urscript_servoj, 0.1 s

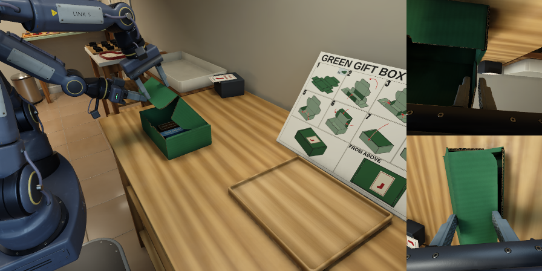R joints -73 35 -53 86 2 62 -67, 476 -5 189, 33 1 -95, -95 -2 -33, 60. L joints -98 40 -79 136 23 -17 5, 457 102 130, 89 1 -45, -2 100 -1, 14. Torso joints 379. Base. Camera 233 -760 478, 40 76 -52, 87 -50 -6
servoj([-1.2786, 0.6135, -0.9216, 1.4936, 0.0300, 1.0906, -1.1667]) # right
rq_move(116) # right
servoj([-1.7023, 0.6979, -1.3760, 2.3798, 0.4043, -0.3049, 0.0889]) # left
rq_move(223) # left
set_torso([0.379])
set_base([0.000, 0.000, 0.0000])

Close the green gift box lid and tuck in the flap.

servoj([-1.2773, 0.6143, -0.9211, 1.4937, 0.0306, 1.0892, -1.1674]) # right
servoj([-1.7533, 0.6128, -1.4514, 2.3665, 0.3482, -0.1484, 0.0165]) # left
set_base([0.000, 0.000, -0.0001])
